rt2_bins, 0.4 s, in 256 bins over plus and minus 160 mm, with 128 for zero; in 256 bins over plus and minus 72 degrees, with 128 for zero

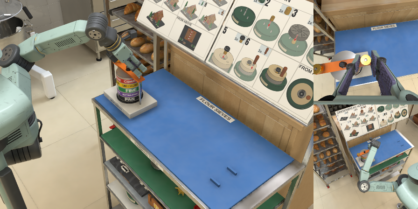R 720 -41 216, 53 -22 -82, -37 -93 0, 29. Camera -110 -838 962, 59 50 -63, 65 -76 0

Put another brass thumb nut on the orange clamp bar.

0 129 128 116 128 128 128 254
